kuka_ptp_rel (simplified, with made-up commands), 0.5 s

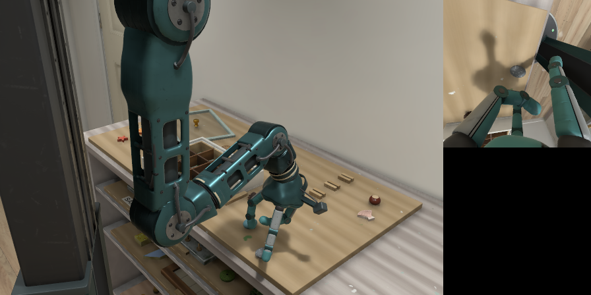R joints -33 -11 121 -11 -85 -157, 290 128 77, -22 -3 -98, -97 -14 22, 87, tips 0 29 107, 64 37 159, -45 26 153. Torso joints 808. Base. Camera 58 -644 694, 14 88 -45, 99 -16 -1

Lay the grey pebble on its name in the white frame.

GRIP(94.2)
SET_thumb({thumb_x 0.0, thumb_y 0.0, thumb_z -2.3})
SET_index({index_x 5.5, index_y 3.2, index_z -2.2})
